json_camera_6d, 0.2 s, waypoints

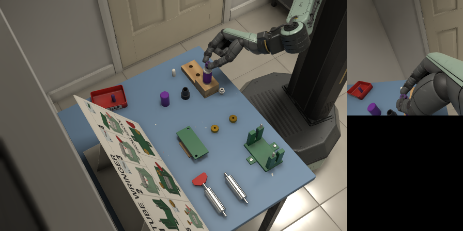R 112 -167 1192, -70 63 34, -41 -75 52, 0, tips 19 42 148, 21 70 150, 8 52 80, -14 50 71. Base. Camera 1036, -4 -56 -83
{"arm": {"position": [0.112, -0.167, 1.192], "rotation": [-0.585, -0.222, -0.780, -0.415, -0.745, 0.522], "gripper": 0.000, "thumb": [0.019, 0.042, 0.148], "index": [0.021, 0.070, 0.150], "middle": [0.008, 0.052, 0.080], "ring": [-0.014, 0.050, 0.071]}, "base": [0.000, 0.000, 0.000]}

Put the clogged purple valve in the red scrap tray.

{"arm": {"position": [0.093, -0.176, 1.181], "rotation": [-0.581, -0.202, -0.788, -0.438, -0.738, 0.513], "gripper": 0.000, "thumb": [0.021, 0.052, 0.145], "index": [0.023, 0.061, 0.146], "middle": [0.008, 0.053, 0.077], "ring": [-0.014, 0.051, 0.068]}, "base": [0.000, 0.000, 0.000]}
